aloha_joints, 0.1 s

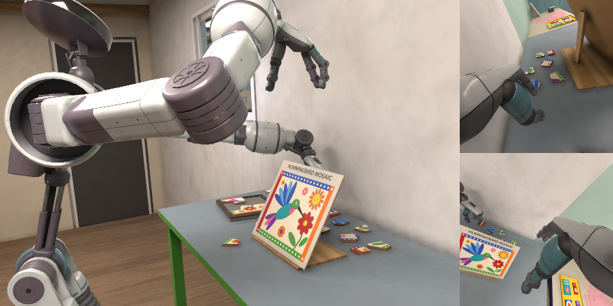R joints 107 54 -56 113 -107 101 -129, 648 -243 546, 0 0 -100, 100 0 0, 119, tips 21 -14 152, 30 130 154, 6 130 155. L joints 91 21 -82 31 120 -72 -60, 894 174 91, -22 -10 -97, -42 91 0, 26, tips 21 -26 153, 22 -91 155, 9 -54 92. Torso joints 531. Base. Camera 221 -1223 538, 23 96 -16, 97 -24 -6
[1.583, 0.366, -1.430, 0.541, 2.097, -1.252, -1.056, 0.22, 0.021, -0.026, 0.153, 0.022, -0.091, 0.155, 0.009, -0.054, 0.092, 1.870, 0.942, -0.976, 1.964, -1.862, 1.769, -2.253, 1.00, 0.021, -0.014, 0.152, 0.030, 0.130, 0.154, 0.006, 0.130, 0.155, 0.531, 0.000, 0.000, 0.000]

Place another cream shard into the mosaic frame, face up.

[1.591, 0.392, -1.494, 0.728, 2.110, -1.130, -0.913, 0.22, 0.021, -0.025, 0.153, 0.022, -0.091, 0.155, 0.009, -0.054, 0.093, 1.874, 0.942, -0.973, 1.965, -1.860, 1.771, -2.252, 1.00, 0.021, -0.014, 0.152, 0.030, 0.130, 0.154, 0.006, 0.130, 0.155, 0.530, 0.000, 0.000, 0.000]
